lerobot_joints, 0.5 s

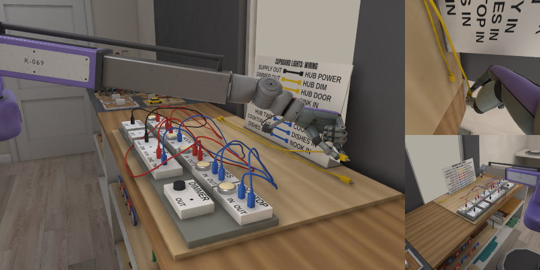R joints 32 81 288 -46 -30 -11, 781 -566 932, -13 -79 -60, 99 -17 0, 0, tips 15 39 122, 16 61 122, 7 33 74, -8 28 67, -17 31 59. Torso joints 686. Base. Camera 118 -1005 1212, 51 81 -30, 84 -54 -1
{"j1.pos": 31.7, "j2.pos": 81.0, "j3.pos": 288.2, "j4.pos": -46.3, "j5.pos": -30.4, "j6.pos": -10.9, "grip.pos": 0, "thumb_x.pos": 14.7, "thumb_y.pos": 38.7, "thumb_z.pos": 121.8, "index_x.pos": 16.1, "index_y.pos": 61.2, "index_z.pos": 121.9, "middle_x.pos": 6.8, "middle_y.pos": 32.7, "middle_z.pos": 74.1, "ring_x.pos": -7.7, "ring_y.pos": 28.2, "ring_z.pos": 66.9, "little_x.pos": -16.8, "little_y.pos": 30.6, "little_z.pos": 58.8, "t1.pos": 686.5, "forward.pos": 0.0, "left.pos": 0.0, "turn_left.pos": 0.0}

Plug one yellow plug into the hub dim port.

{"j1.pos": 31.7, "j2.pos": 81.0, "j3.pos": 287.4, "j4.pos": -46.5, "j5.pos": -30.4, "j6.pos": -10.8, "grip.pos": 0, "thumb_x.pos": 14.6, "thumb_y.pos": 46.7, "thumb_z.pos": 118.8, "index_x.pos": 17.3, "index_y.pos": 53.4, "index_z.pos": 120.0, "middle_x.pos": 6.8, "middle_y.pos": 32.7, "middle_z.pos": 73.1, "ring_x.pos": -8.7, "ring_y.pos": 29.2, "ring_z.pos": 64.9, "little_x.pos": -15.6, "little_y.pos": 30.3, "little_z.pos": 59.8, "t1.pos": 686.5, "forward.pos": -3.6, "left.pos": 77.5, "turn_left.pos": 0.0}
